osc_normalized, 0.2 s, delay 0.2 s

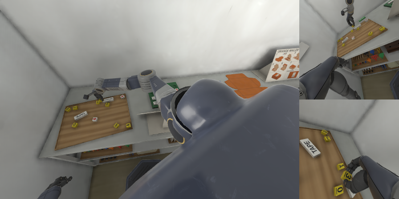R 702 -148 84, 0 0 -100, 100 8 0, 21, tips 15 30 124, 24 66 125, 7 65 125, -11 43 56, -22 42 51. L 280 211 153, 0 0 -100, -94 33 0, 96, tips 15 12 123, 21 -106 124, 4 -106 125, -13 -107 122, -28 -104 102. Base. Head -47 52. Camera 85 -56 706, 42 -45 -79, -73 -69 0

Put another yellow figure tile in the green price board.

[-0.003, -0.006, 0.001, 0.000, 0.000, 0.000, 0.88, 0.000, 0.000, 0.000, 0.000, 0.000, 0.000, 0.000, 0.000, 0.000, 0.000, 0.000, 0.000, 0.000, 0.000, 0.000, -0.003, -0.007, 0.002, 0.000, 0.000, 0.000, -1.00, 0.000, 0.000, 0.000, 0.000, 0.000, 0.000, 0.000, 0.000, 0.000, 0.000, 0.000, 0.000, 0.000, 0.000, 0.000, -0.174, -0.234, 0.000, 0.000, 0.000]
